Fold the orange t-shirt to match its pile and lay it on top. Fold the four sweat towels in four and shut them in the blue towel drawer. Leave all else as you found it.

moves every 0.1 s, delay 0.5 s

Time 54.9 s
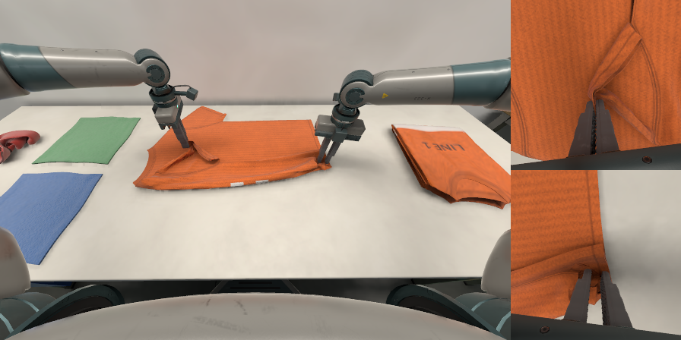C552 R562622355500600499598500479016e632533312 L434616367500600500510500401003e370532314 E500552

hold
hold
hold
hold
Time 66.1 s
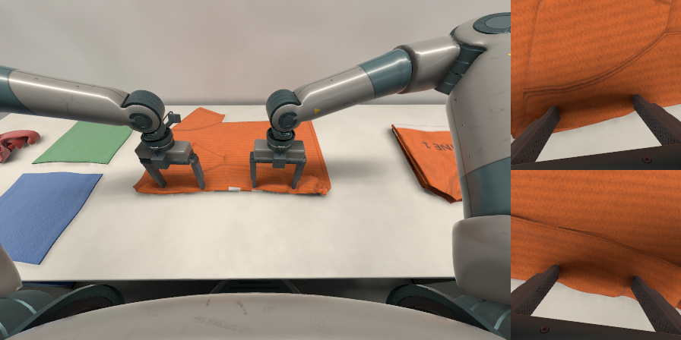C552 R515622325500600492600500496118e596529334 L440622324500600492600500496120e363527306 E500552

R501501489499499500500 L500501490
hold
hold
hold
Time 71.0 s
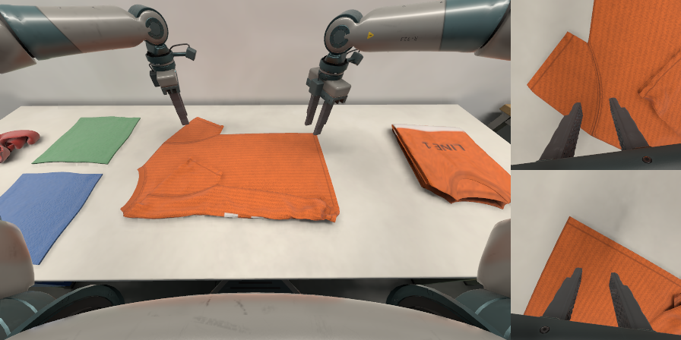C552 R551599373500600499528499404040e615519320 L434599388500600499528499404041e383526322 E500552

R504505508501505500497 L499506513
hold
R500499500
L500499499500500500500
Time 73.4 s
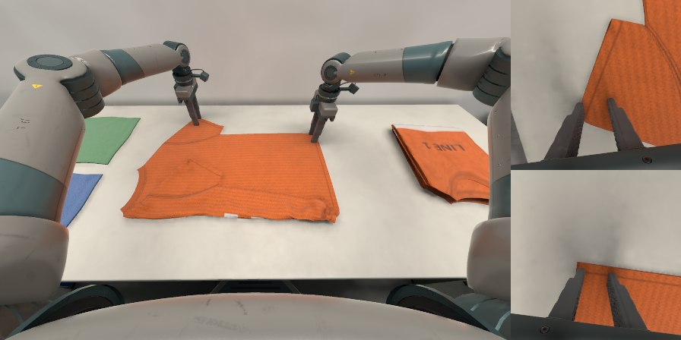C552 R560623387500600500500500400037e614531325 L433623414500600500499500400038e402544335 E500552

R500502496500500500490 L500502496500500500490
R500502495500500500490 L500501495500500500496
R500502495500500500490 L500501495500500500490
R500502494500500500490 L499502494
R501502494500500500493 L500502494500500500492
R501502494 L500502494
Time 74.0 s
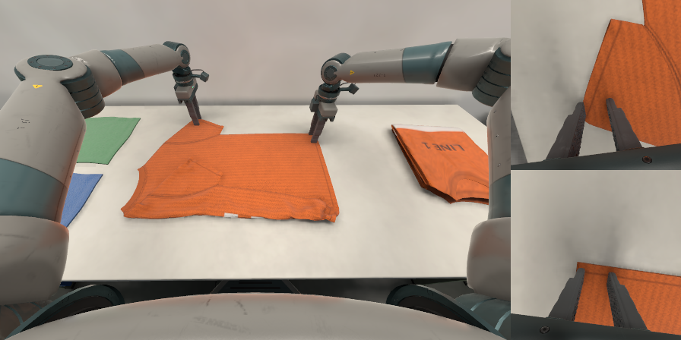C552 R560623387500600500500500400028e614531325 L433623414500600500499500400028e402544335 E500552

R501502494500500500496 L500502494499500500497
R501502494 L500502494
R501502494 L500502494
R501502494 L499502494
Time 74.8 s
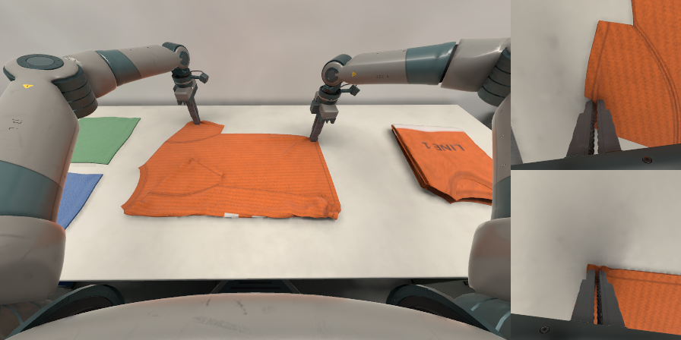C552 R559623384500600500500500400005e616531324 L433623412500600500499500400006e399544334 E500552

hold
R500500498501500500500 L500496496
R500497497502500500500 L500489494
R500493496504500500500 L500479490500500500495
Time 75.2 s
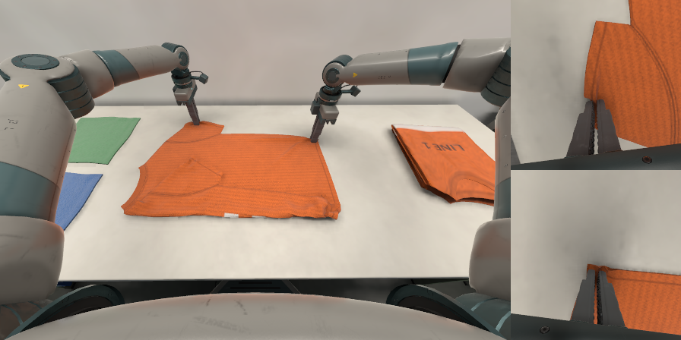C552 R559623383500600500500500400005e616531324 L433623411500600501499501400006e398543333 E500552

R500489494505500500500 L500470487500500500500e493483495
R501485493507500500500 L500464483e491477493
R501484493507501500500 L500462480e489477491
R501484492508501500500 L501461476
R500485491508500500500 L500462474
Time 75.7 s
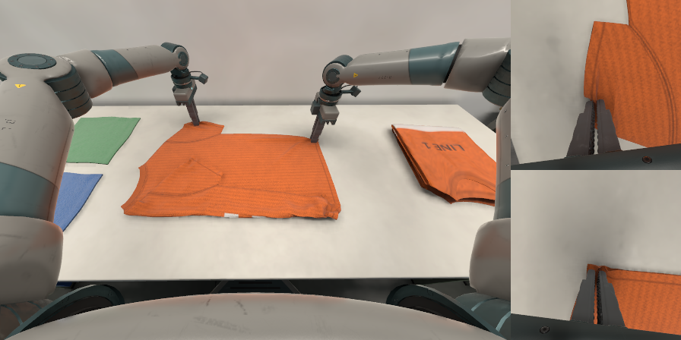C552 R560623383500600502500502400005e617530322 L433622410500600500499500400005e396542332 E500552

R500485490508500500500e509488489 L500464471
R499486489508500500500 L500466468
R500487488508500500500 L501468465
R500488487508500500500 L500470463e481482483
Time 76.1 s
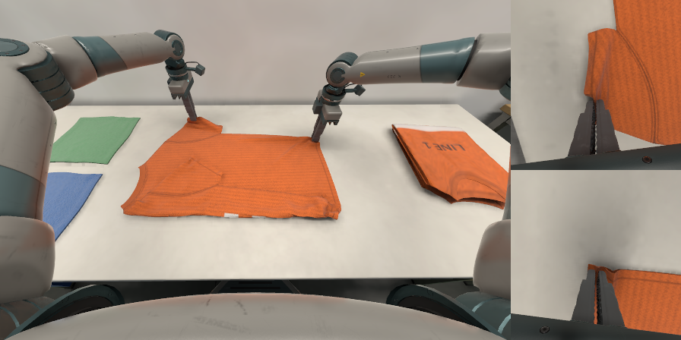C552 R560619381500600509500509400005e621527319 L433611405500600501499501400004e392534329 E500552

R500489487508500500500 L501473461e481484483
R500490486508500500500 L501476460e481484482
R500491486508500500500 L501480458e481488482
R500492486508500500500 L500483457e480489481
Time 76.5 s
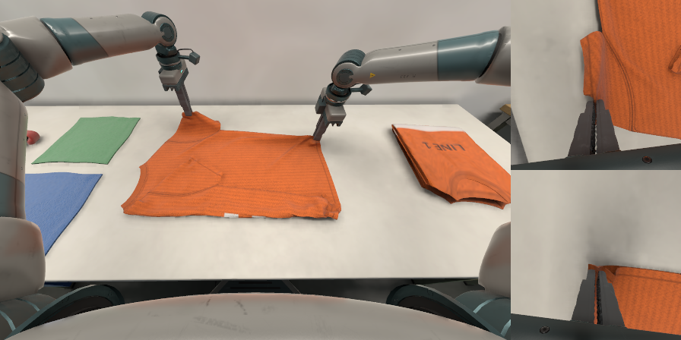C552 R560614378500598517499517402005e624523315 L433600396500600501499501400004e385528324 E500552

R500494485508500500500 L500486455
R500496485509500500500 L501490454
R500497485509500500500 L501494453
R500498485508500500500 L501499453
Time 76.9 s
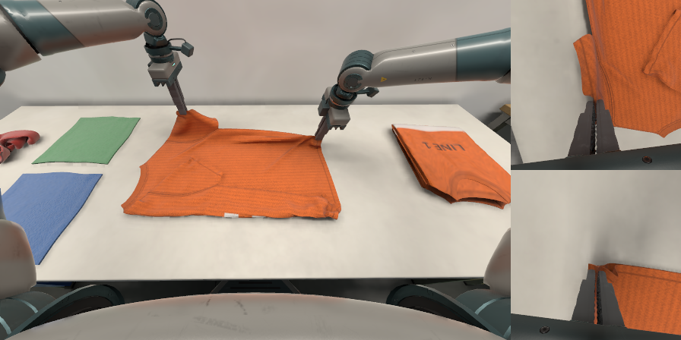C552 R560611374500597526499526403005e628521311 L433592385500600501499501400004e378522317 E500552

R500499485508500500495 L501502454e482501483
R500500486508500500500 L501504454e483500483
R500502486508500500500 L501508455e484501484
R500503486508500500500 L501513456e485503485
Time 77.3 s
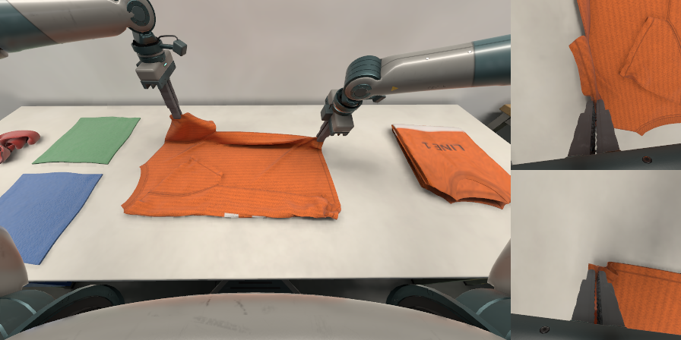C552 R560610370500594535500535406005e632521308 L433588371500600501499501400004e371520311 E500552

R500505487508500499500 L501518457
R500505488509500499500 L501522459
R500507489509500500500e503509500 L501525462
R500508489509500500500e503511501 L500529464
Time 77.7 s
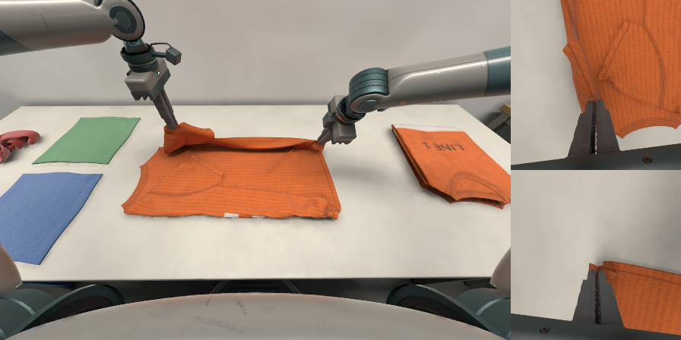C552 R560610366500590543500543410003e635522306 L434589357500600501499501400004e365520305 E500552

R501509490508500500500 L501532468
R500509491508500500500 L501534470
R500509493508500500500 L501534475
R500509494507500500500 L500532480
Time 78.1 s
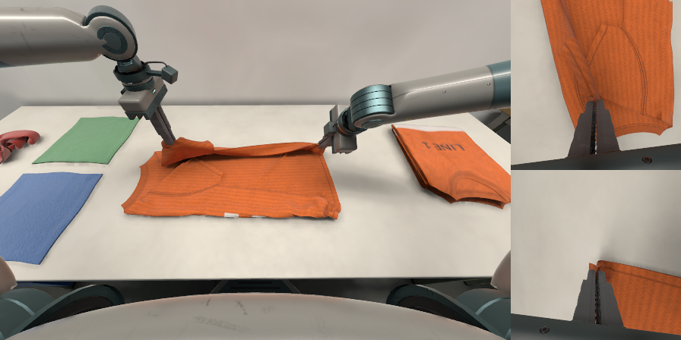C552 R560611362501586551500551414003e636525305 L434595344500600501499501400004e360522301 E500552

R499508495506500500500 L500529484
R499506496505500500500e503518503 L500523488
R499504497 L500515492
L500508496
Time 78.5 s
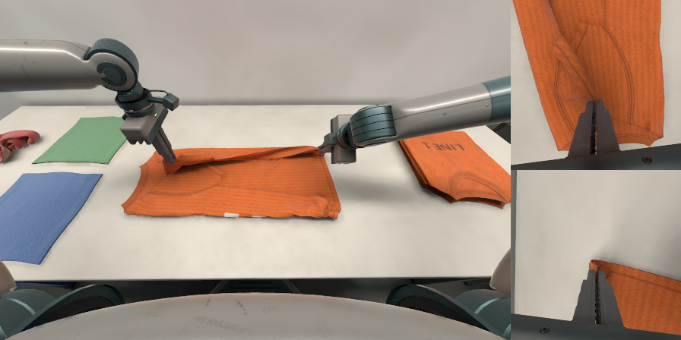C552 R560614360501581558500558419003e637529306 L434605335500600501499501400004e357527299 E500552

R500500499
hold
hold
hold
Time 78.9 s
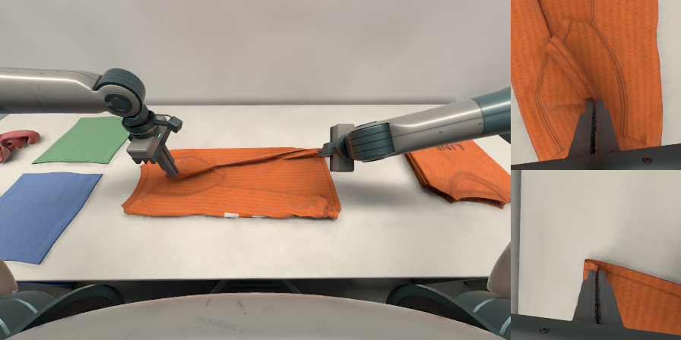C552 R560617358500578563500563422003e638534306 L434614330500600500499500400004e356532299 E500552

hold
hold
hold
hold
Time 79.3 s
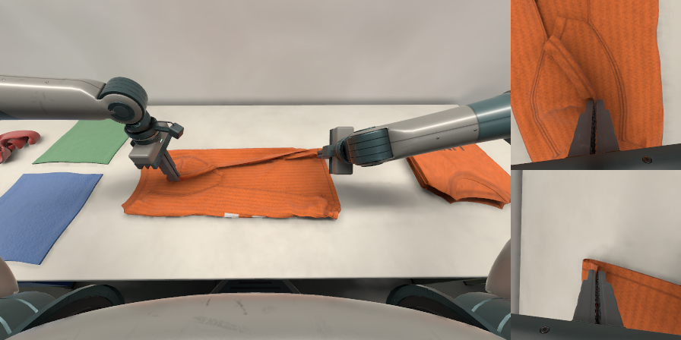C552 R560617358500577564500564423003e638535306 L434615329500600500499500400004e356532299 E500552

R501500498 L500499498
R501500497499500500500 L500500497499500500500
R501501494497500500500 L500501495
R500501493495500500500 L500502494498500500500
R500501492494500500500 L500503493498500500500
R501502491493500500500 L500503492497500500500
R501502491493500500500 L500503492
R501502491494500500500 L500503492497500500500
R501501492495500500500 L500502493
R501501494496500500500 L500501494
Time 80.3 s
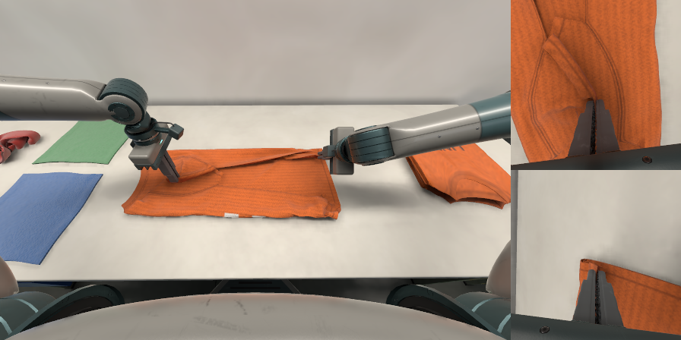C552 R560618357500580561500561420003e638534306 L434616328500600499499499400004e356533299 E500552

hold
hold
hold
hold
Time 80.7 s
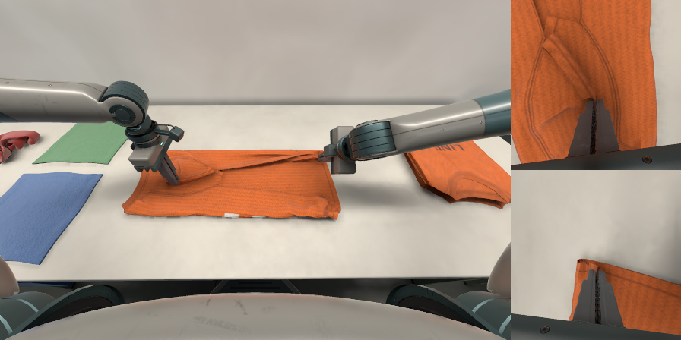C552 R560619354500583555500555417003e638533305 L434617326500600496499496400004e356534300 E500552

hold
R500499499500500500519 L500500499500500500519
hold
hold
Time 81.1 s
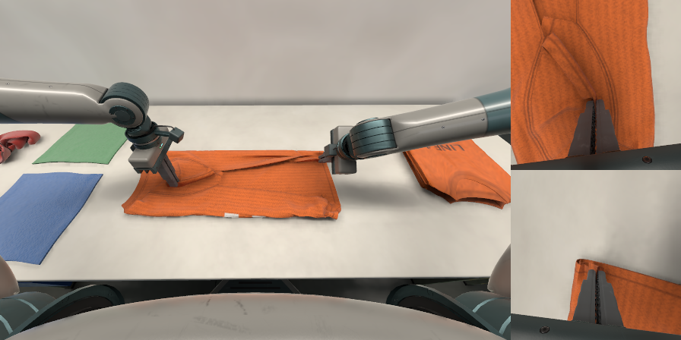C552 R560619353500585553500553415003e638532305 L434617325500600495499495400004e356534299 E500552

hold
hold
hold
hold
hold
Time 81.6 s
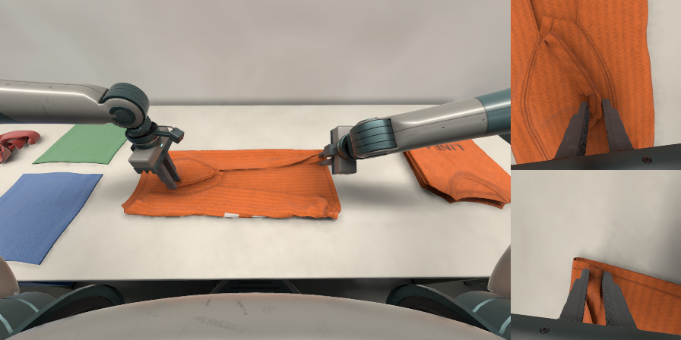C552 R560619353500585553500553415022e638532305 L434618325500600495499495400023e356534300 E500552

R500500498498500500500 L500499496499500500500
R500500496496500500500 L500500493498500500500
R500500495494500500500 L500501490497500500500
R500500493492500500500e497490500 L500502487496500500500e501498501
R500500492491500500500 L500501484495500500500
R500499491489500500500 L500501482494500500500
R500499489488500500500 L500500481494500500500
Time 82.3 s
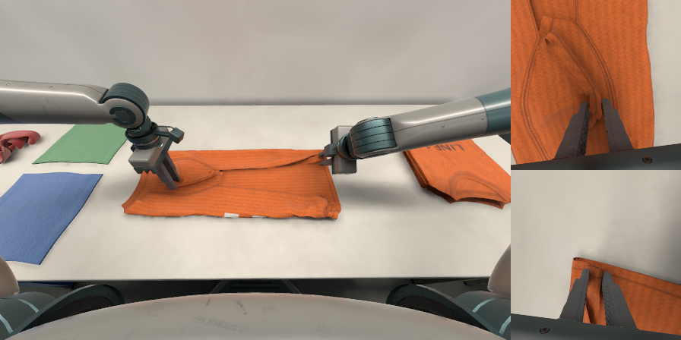C552 R560619353500586552500552414022e638532305 L434618325500600494499494400023e356534299 E500552

R500500488488500500500 L500500480494500500500
R500500488488500500500 L500499479494500500500
R499500487488500500500 L500499479494500500500
R500499486487500500500 L500498480493500500500
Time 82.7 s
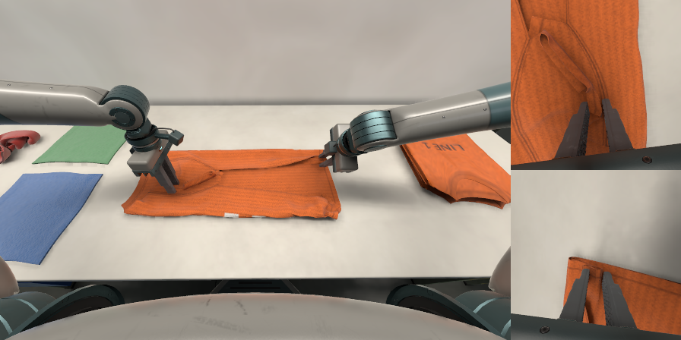C552 R560619351500590544500544410022e638529305 L434618320500599489499489401023e356533299 E500552

R499499484487500501500e495494502 L500498482494500500500
R500499483487500501500e496493501 L500498486495500500500
R500499482488500500500 L500497491496500500500
R500499481488500500500 L500496495
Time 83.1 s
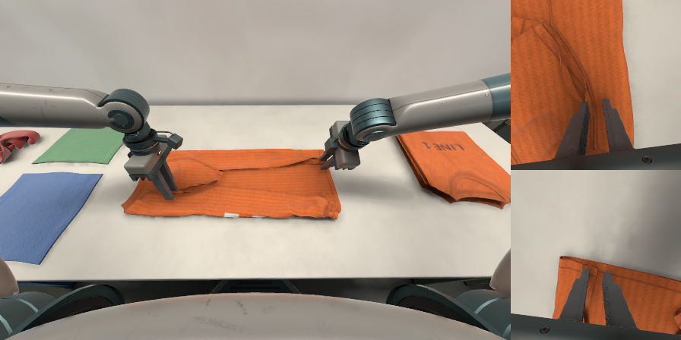C552 R560620348501595531500532405022e637526305 L434618314500599483499483401023e355534299 E500552

R500500481488500500500 L500494497499500500500
R500500482487500500500 L500491498
R500499484488500500500 L499488499501500500500
R500495488491498500500 L499486499
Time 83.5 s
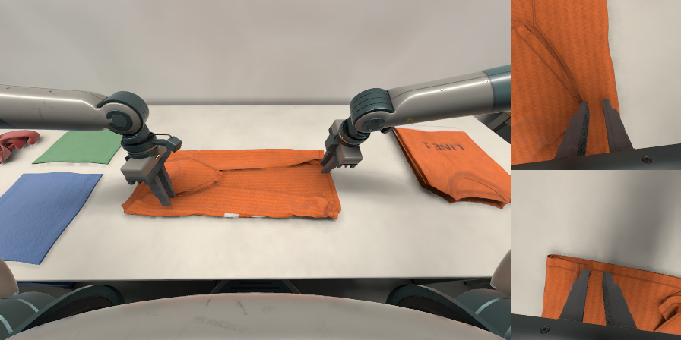C552 R560620343500598518500518402022e636524305 L434618310500597477499477403023e355534299 E500552

R500491491494496500500 L498484499501500500500
R501484494497494500500 L498481500
R502477496499493500500 L497479500501500500500
R502468497500493500500e501484491 L497477500501500500500
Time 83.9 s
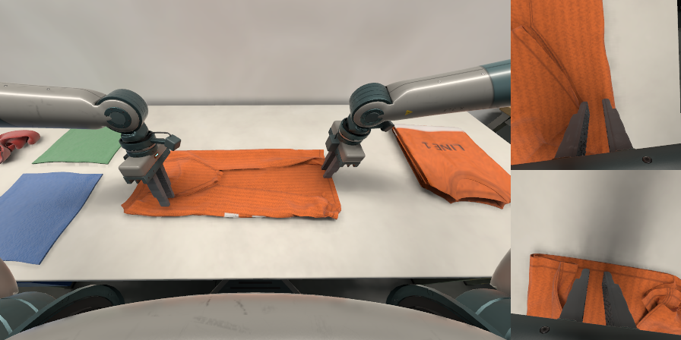C552 R560620338500600505500505400022e635524306 L434616309500597477499477403023e355533298 E500552

R502462497500492500500 L496476500
R501459497500493500500 L495476500501500500500e498487492
R500459498500493500500 L495477501
R501463498500494500500 L495479501
